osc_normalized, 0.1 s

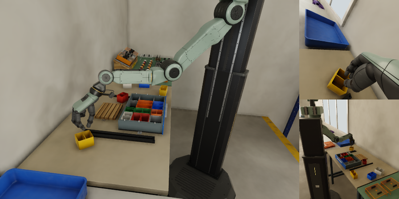R 704 -412 110, 3 0 -100, 94 -34 2, 9, tips 19 42 149, 30 70 150, 8 71 149, -13 48 80. Base. Camera 1176 304 653, -74 -52 -43, -59 81 4

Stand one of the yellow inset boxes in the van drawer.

[0.020, -0.002, -0.003, 0.001, 0.005, 0.005, 0.84, 0.000, 0.000, 0.000, 0.000, 0.000, 0.000, 0.000, 0.000, 0.000, 0.000, 0.000, 0.000, 0.000, 0.000, 0.000]
